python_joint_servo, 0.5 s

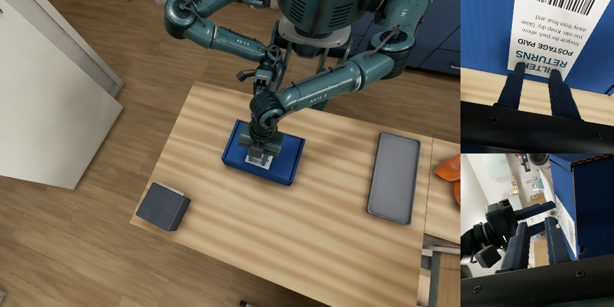R joints 101 30 -124 135 -5 -100 28, 480 -99 980, 100 4 -6, -6 0 -100, 20. L joints 103 -7 -103 45 97 -79 50, 610 -51 953, 27 0 -96, 3 100 1, 30. Torso joints 315. Base. Camera 795 -3 1583, -27 -20 -94, -32 94 -11
right.servo_j([1.771, 0.518, -2.171, 2.355, -0.081, -1.744, 0.494])
right.gripper.move(0.020)
left.servo_j([1.791, -0.125, -1.790, 0.790, 1.684, -1.380, 0.875])
left.gripper.move(0.030)
torso.move(0.315)
base.move(0.000, 0.000, 0.000)

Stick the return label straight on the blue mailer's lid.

right.servo_j([1.854, 0.977, -2.169, 2.401, -0.182, -1.355, 0.355])
left.servo_j([1.826, -0.022, -1.801, 1.070, 1.666, -1.358, 1.050])
torso.move(0.316)
